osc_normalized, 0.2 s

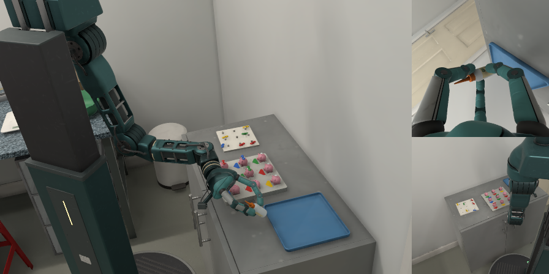R 20 -545 111, -18 -89 -42, 93 -1 -37, 26, tips 0 -20 152, 18 10 153, -20 11 153. Base. Camera -816 -923 943, 72 44 -53, 46 -88 -11

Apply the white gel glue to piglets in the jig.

[-0.045, 0.044, -0.179, 0.306, 0.413, 0.031, 0.85, 0.000, 0.000, 0.000, 0.000, 0.000, 0.000, 0.000, 0.000, 0.000, 0.000, 0.000, 0.000]
